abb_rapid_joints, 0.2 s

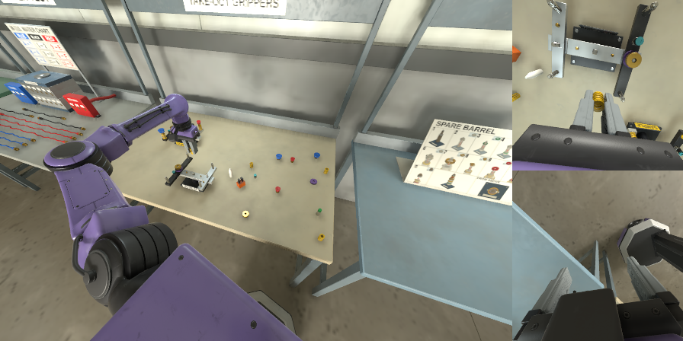R joints 145 106 53 126 32 143 -108, 351 -430 222, 0 0 -100, -97 25 0, 94. L joints 133 86 43 78 -53 -104 39, 437 615 150, 0 -1 -100, -28 96 -1, 18. Torso joints 735. Base. Head 34 48. Camera 115 44 669, 55 37 -75, 56 -83 0
T_ROB_R: MoveAbsJ [144.7,106.0,52.5,125.7,32.1,143.0,-107.8], vmax, fine, tool0;
T_ROB_R: g_MoveTo 94.0;
T_ROB_L: MoveAbsJ [132.7,86.2,42.6,78.2,-53.2,-104.1,39.5], vmax, fine, tool0;
T_ROB_L: g_MoveTo 17.8;
Set_torso [735.1];
Set_base [0.0,0.0,0.0];
Set_head [34.2,48.4];

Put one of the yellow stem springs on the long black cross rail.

T_ROB_L: MoveAbsJ [128.4,80.8,41.1,64.4,-49.5,-99.6,27.2], vmax, fine, tool0;
T_ROB_L: g_MoveTo 0.2;
